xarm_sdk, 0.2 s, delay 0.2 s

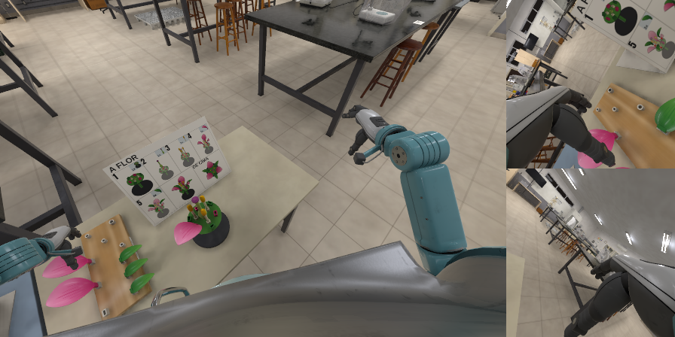R 442 -400 1146, 47 -9 -88, 87 -15 47, 96, tips 15 -12 123, 21 106 124, 4 106 125. L 360 496 918, -12 17 -98, -95 -29 7, 90, tips 15 5 125, 21 -99 125, 4 -99 126. Base. Head -13 53. Camera 94 -17 1538, 58 -13 -80, -23 -97 0
right.set_servo_cartesian([442.0, -399.7, 1145.8, 151.6, 0.4, 79.9])
right.set_gripper_position(850)
right.move_thumb(15.0, -12.0, 123.1)
right.move_index(21.2, 105.7, 124.2)
right.move_middle(4.0, 106.3, 125.3)
left.set_servo_cartesian([359.5, 495.6, 918.4, 176.0, 11.1, -73.6])
left.set_gripper_position(795)
left.move_thumb(15.1, 5.3, 125.0)
left.move_index(21.0, -99.5, 125.4)
left.move_middle(3.8, -99.5, 125.6)
base.move(0.0, 0.0, 0.0)
head.move(-13.1, 53.4)

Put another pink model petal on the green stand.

right.set_servo_cartesian([442.2, -399.8, 1145.9, 151.6, 0.4, 79.9])
right.move_index(21.2, 105.6, 124.3)
left.set_servo_cartesian([357.7, 524.3, 854.1, 180.0, 14.1, -64.2])
left.set_gripper_position(796)
left.move_thumb(15.2, 5.9, 124.7)
left.move_index(20.9, -99.4, 125.4)
left.move_middle(3.8, -99.7, 125.6)
base.move(-0.1, 0.1, 0.0)
